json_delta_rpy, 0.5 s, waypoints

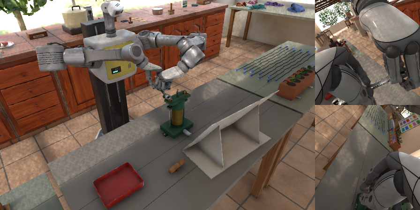R 500 -21 202, 17 -3 -99, 19 98 0, 3, tips 17 40 134, 25 60 135, 7 60 135, -10 43 71. L 573 -43 216, -24 -15 -96, 24 95 -21, 0, tips 18 -38 122, 19 -61 124, 7 -49 67, -11 -46 60. Base. Camera 1269 -652 765, -63 53 -57, 65 76 -3

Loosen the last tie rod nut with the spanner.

{"right": {"position": {"x": 0.0, "y": -0.1, "z": 0.1}, "grip": 0.05, "thumb": {"thumb_x": 0.0, "thumb_y": -1.0, "thumb_z": 1.0}, "index": {"index_x": 1.0, "index_y": 1.0, "index_z": 1.0}, "middle": {"middle_x": 0.0, "middle_y": 2.0, "middle_z": 1.0}, "ring": {"ring_x": 0.0, "ring_y": 0.0, "ring_z": 1.0}}, "left": {"position": {"x": -0.1, "y": -0.5, "z": 0.0}, "thumb": {"thumb_x": -0.9, "thumb_y": -6.7, "thumb_z": -2.7}, "index": {"index_x": 1.1, "index_y": 5.8, "index_z": -3.2}, "middle": {"middle_x": 0.0, "middle_y": 0.0, "middle_z": -0.1}, "ring": {"ring_x": 0.0, "ring_y": 0.0, "ring_z": 0.4}}, "base": {"forward": 0.1, "left": -0.2, "turn_left": 0.0}}
